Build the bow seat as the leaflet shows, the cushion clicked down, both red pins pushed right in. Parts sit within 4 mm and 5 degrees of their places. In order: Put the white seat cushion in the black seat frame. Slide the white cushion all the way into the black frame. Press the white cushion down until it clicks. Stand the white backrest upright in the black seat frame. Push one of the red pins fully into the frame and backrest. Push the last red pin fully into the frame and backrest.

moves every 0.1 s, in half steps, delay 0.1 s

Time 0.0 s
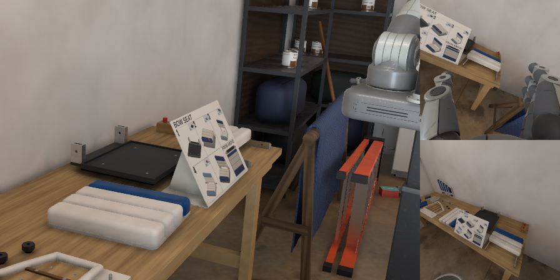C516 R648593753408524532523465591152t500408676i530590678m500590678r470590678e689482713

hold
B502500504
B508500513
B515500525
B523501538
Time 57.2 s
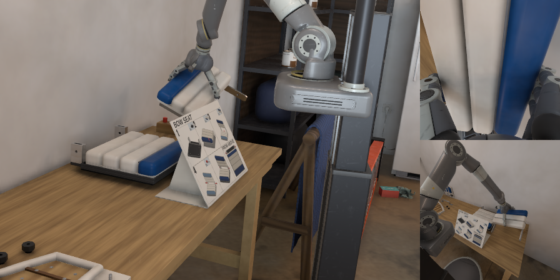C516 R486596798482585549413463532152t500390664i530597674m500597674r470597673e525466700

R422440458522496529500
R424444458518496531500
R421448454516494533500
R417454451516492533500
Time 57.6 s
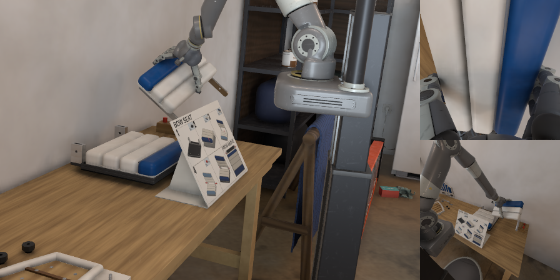C516 R468584789462571559424440523152t500389664i530596674m500596674r470596674e537458702

R415460445514490533500
R417466441510488535500t500537515i500483506m500483506r500484506
R418472439508488536500
R422482434506486536500
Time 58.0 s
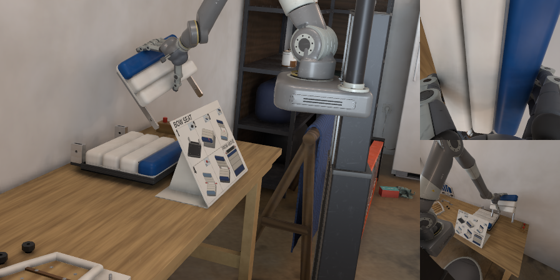C516 R449578776441553561441420513152t500389663i530596674m500596674r470596674e539459707

R422488430506484536500
R426496426504484534500e474540538
R430502424502482534500t500538516i500485506m500485506e468548540
R433510422500480532500
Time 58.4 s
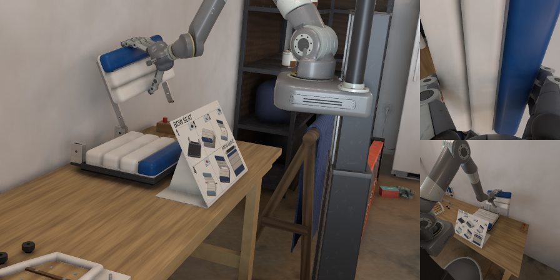C516 R432577760423534554463407505152t500389663i530595674m500595674r470595674e533468714

R437516419500480532500
R443524417500480530500
R451528419498480528500t500540516i500485505r500486505
R462526432497482522500
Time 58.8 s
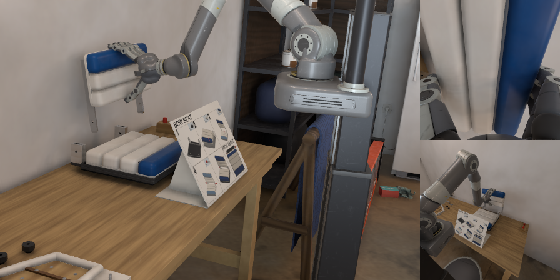C516 R418583742411516542484401504152t500388663i530595675m500595674r470595674e522482721

R473518449499486516500
R488508473501492510500
hold
hold
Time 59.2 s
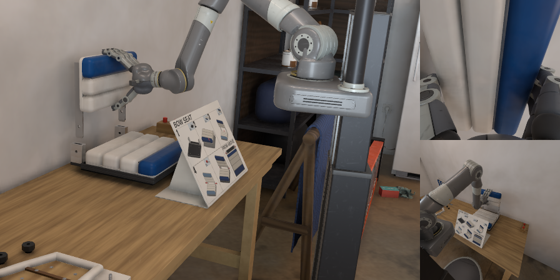C516 R414586735407509536492400504152t500388663i530595674m500595674r470595674e519490724

R502492500
Ri500486505m500486505
hold
hold
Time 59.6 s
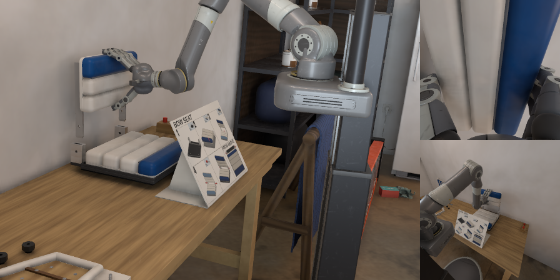C516 R414586735407509536492400504152t500388663i530595674m500595674r470595674e519490724

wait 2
R500508500502502502500t500541517
R498522500502502504500
R498526500
R500516500
